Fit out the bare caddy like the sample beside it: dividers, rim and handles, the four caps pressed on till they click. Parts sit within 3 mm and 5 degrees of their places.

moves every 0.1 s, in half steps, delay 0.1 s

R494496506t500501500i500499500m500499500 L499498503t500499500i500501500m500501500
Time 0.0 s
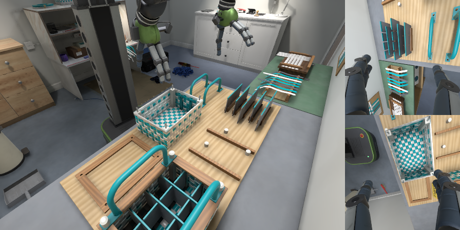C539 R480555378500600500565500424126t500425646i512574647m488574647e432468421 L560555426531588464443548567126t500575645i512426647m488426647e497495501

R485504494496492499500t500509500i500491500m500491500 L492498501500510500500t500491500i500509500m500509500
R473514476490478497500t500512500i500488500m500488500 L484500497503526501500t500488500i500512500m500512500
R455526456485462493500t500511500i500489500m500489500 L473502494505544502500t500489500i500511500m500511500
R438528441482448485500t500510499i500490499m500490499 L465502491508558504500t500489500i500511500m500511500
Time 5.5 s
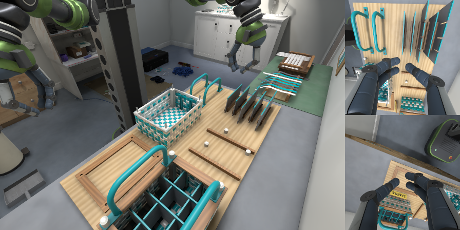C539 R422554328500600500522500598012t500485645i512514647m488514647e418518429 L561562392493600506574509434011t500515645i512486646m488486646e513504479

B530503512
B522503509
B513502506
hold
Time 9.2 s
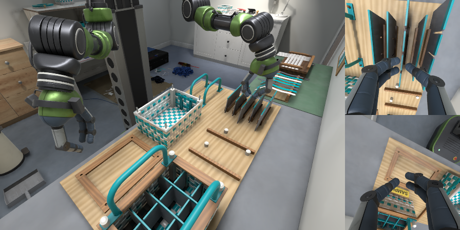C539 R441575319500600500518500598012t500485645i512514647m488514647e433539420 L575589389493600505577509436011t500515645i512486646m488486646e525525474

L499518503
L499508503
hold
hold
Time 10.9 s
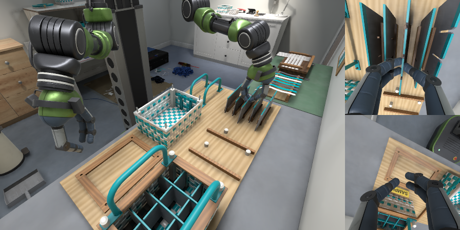C539 R441575319500600500518500598012t500485645i512514647m488514647e433539420 L575593390493600505577509436000t500508644i512493646m488493646e525525474

L501458502
L496438501
L490424497
L473412484502500499500
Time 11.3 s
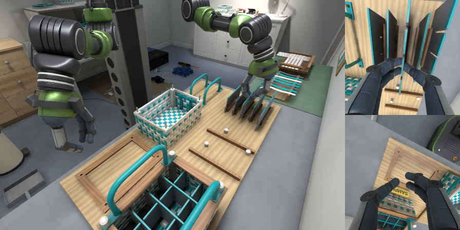C539 R441575319500600500518500598012t500485645i512514647m488514647e433539420 L575587389493600505577508436000t500508644i512493646m488493646e524525474

L452404470
L428410457501500497500
L410422453504500499500
L397436453
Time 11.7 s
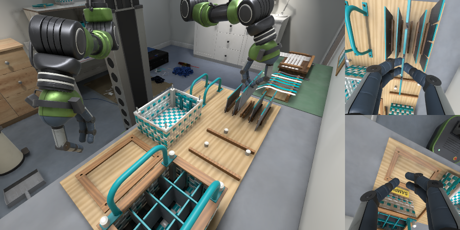C539 R441575319500600500518500598012t500485645i512514647m488514647e433539420 L568572385494600506577508436000t500508644i512493646m488493646e522524471

L388446458502498499500
L382458464502498499500
L378466470
L375472475503498501500
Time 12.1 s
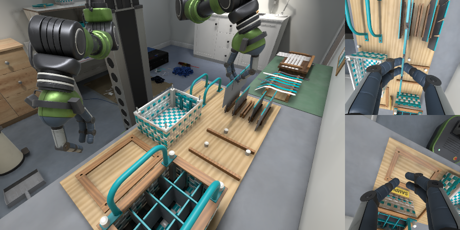C539 R441575319500600500518500598012t500485645i512514647m488514647e433539420 L549562376495600507577509437000t500508644i512493646m488493646e515522466

L373478480
L372484484503500501500
L370490485503500501500
L370498485503500501500
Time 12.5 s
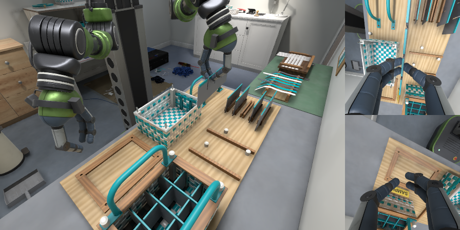C539 R441575319500600500518500598012t500485645i512514647m488514647e433539420 L526558372495599508578509438000t500508644i512493646m488493646e507520462

L372506484503502501500
L383516485504502499500
L401524483
L435530488
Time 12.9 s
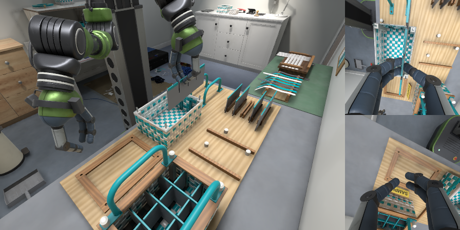C539 R441575319500600500518500598012t500485645i512514647m488514647e433539420 L504559368495599510577511437000t500508644i512493646m488493646e498518459

L466532495500502500500
L489524499
L497514503
L499506503
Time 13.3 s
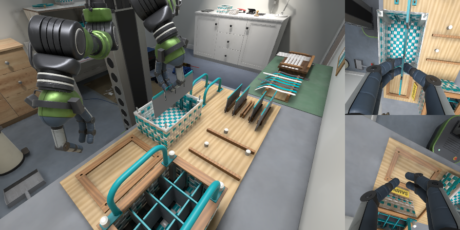C539 R441575319500600500518500598012t500485645i512514647m488514647e433539420 L495564366496599511577511437000t500508644i512493646m488493646e494516457

hold
hold
hold
hold
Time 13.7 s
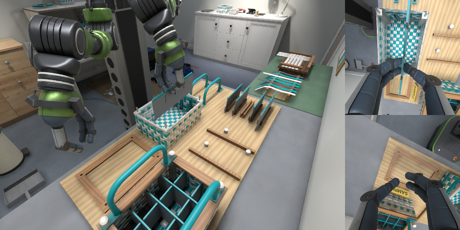C539 R441575319500600500518500598012t500485645i512514647m488514647e433539420 L495565366495599511577511437000t500508644i512493646m488493646e494516457

L501502504
L501506504
L501514504
L499520503
L498520501
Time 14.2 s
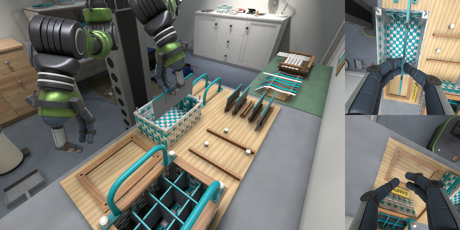C539 R441575319500600500518500598012t500485645i512514647m488514647e433539420 L495567366495599511577511437000t500508644i512493646m488493646e494516457

L496516499
L494508496
L492504496
L495502498498500501500
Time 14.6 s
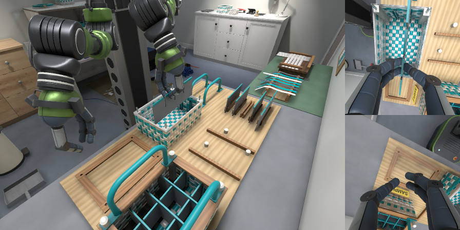C539 R441575319500600500518500598012t500485645i512514647m488514647e433539420 L495570366495599511577511437000t500508644i512493646m488493646e494516457

L499502503496500501500
L502504506495500504500
L505506509493500504500
L505512509493500504500
